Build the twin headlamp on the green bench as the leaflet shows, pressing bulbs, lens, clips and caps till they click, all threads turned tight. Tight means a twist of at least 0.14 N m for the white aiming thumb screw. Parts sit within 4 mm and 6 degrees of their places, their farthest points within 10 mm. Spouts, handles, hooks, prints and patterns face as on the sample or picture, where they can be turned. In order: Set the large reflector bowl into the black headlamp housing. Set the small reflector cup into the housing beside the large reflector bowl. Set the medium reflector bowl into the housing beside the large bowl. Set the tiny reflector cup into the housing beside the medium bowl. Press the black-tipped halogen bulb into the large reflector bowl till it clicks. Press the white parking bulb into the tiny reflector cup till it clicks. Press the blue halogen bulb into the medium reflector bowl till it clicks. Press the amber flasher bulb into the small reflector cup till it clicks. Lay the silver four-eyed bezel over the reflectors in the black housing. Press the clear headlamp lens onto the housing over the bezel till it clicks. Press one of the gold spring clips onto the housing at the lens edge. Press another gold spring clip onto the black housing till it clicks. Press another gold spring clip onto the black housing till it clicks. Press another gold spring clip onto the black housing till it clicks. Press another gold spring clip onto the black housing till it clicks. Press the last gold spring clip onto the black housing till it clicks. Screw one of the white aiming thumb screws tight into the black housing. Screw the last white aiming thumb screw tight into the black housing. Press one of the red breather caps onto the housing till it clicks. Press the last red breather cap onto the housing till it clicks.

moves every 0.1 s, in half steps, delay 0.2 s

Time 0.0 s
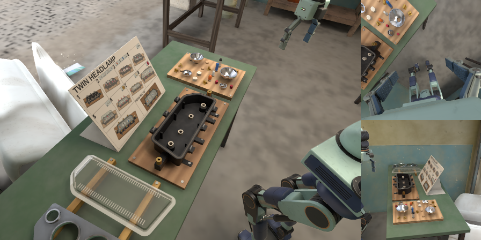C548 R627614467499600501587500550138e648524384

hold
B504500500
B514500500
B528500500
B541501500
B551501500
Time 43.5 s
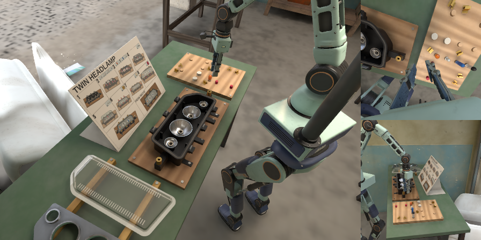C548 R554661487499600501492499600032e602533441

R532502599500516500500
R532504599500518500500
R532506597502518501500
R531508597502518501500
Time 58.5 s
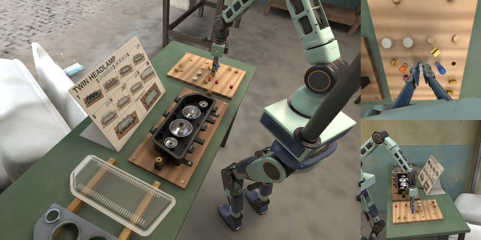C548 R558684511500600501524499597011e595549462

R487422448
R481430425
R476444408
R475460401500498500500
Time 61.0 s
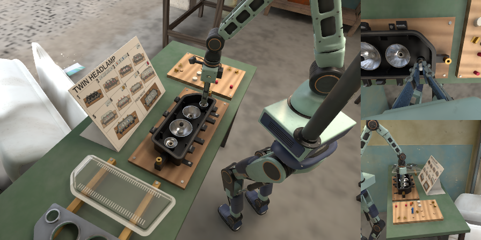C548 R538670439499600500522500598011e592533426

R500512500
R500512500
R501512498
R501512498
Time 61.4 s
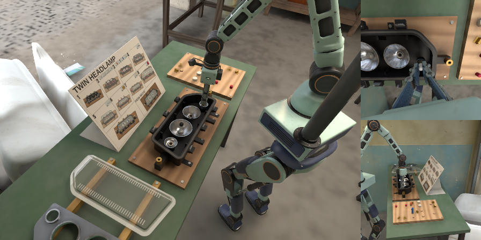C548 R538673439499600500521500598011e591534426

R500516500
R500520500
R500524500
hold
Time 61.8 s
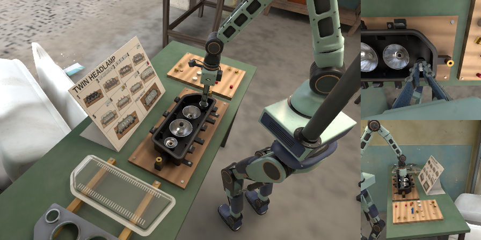C548 R538674439499600500521500598011e590534427

hold
R500514500
R500506500
R500502500
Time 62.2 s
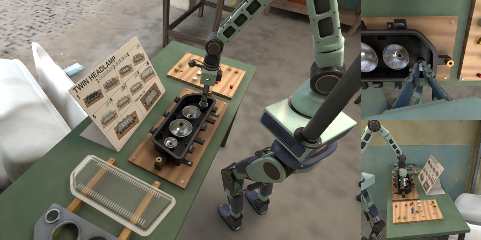C548 R538674439499600500521500598011e590534427

R500500500500500500510
hold
hold
hold
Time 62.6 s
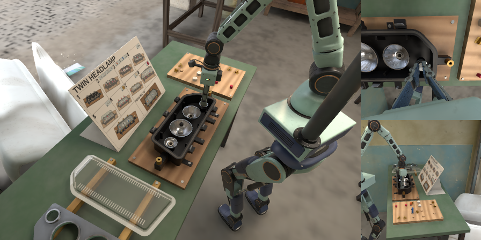C548 R538674439499600500521500598021e590534426

hold
hold
R500476500
R501452503
R505446515
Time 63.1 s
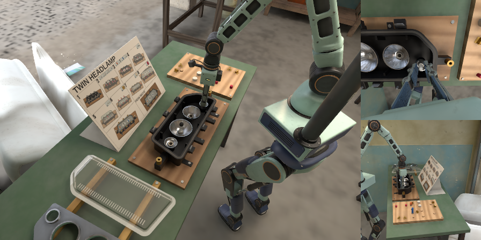C548 R538672439499600500521500598021e592533426

R511456534
R519468565
R525476588
R530486603500502500500e509500527
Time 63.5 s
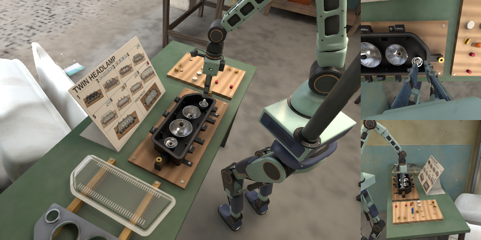C548 R541661449499600500521500598021e599530426

R533492608501502498512e503504531
R533496608e503510537
R533500608
R531500607
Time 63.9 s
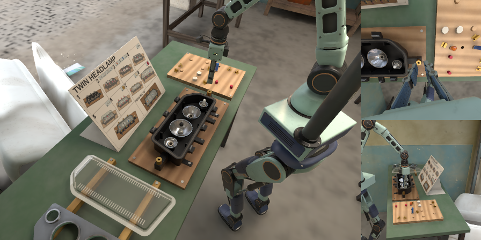C548 R547660470500600500522500598031e601530434

R533504608
R531506605502502501500
R533508608
R531512605
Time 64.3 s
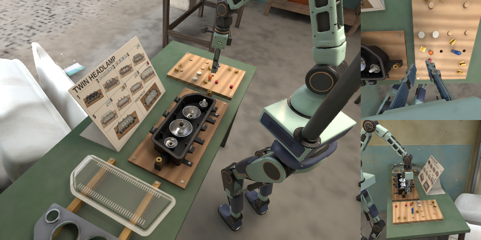C548 R554660493500600500523500597033e602535444

R531518605
R528524598
R523528581
R515530552
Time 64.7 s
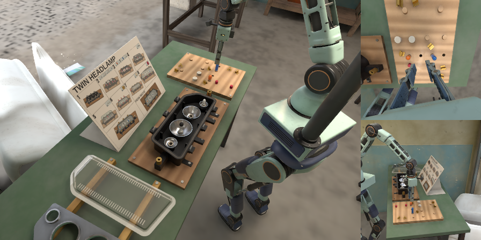C548 R561664516500600500523500597033e602542457

R507528526
R502516507
hold
hold
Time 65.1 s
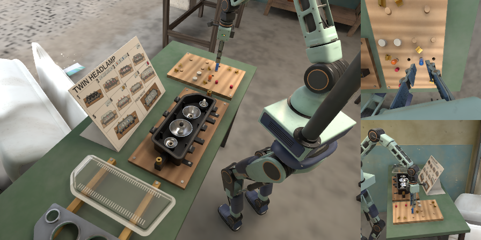C548 R563669523500600500523500597033e601547463

hold
hold
R500514500502502501500
R500530500
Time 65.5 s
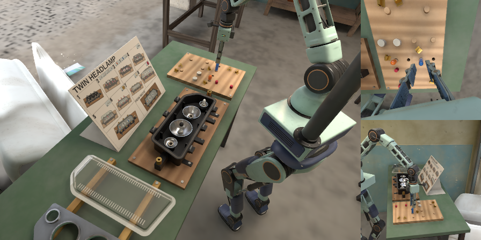C548 R563669523500600501523499597033e601547463

R500542500
R499544502
R502538501
R500528500
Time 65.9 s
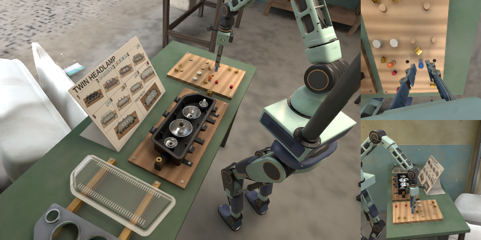C548 R563678523500600501524499597033e599550466

R500516500503500499500
R500506500
R501502498500500500500
hold
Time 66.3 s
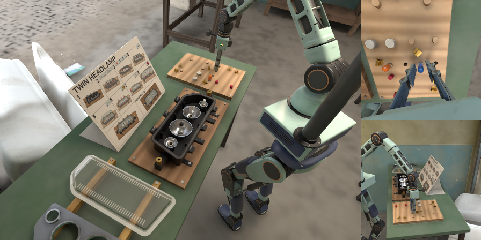C548 R564681523500600502524498597033e598552467

hold
R500500500500500500467
hold
hold
